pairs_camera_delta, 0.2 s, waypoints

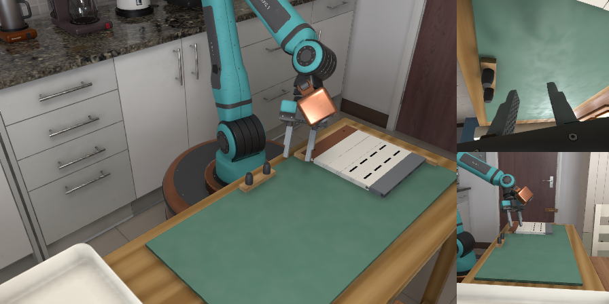R 162 6 987, -18 98 2, 94 17 -29, 41. Camera 1377, -1 -84 -55

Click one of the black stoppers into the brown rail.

position x=-48 y=-5 z=+19 rotation rx=+4.5 ry=-5.8 rz=-5.3
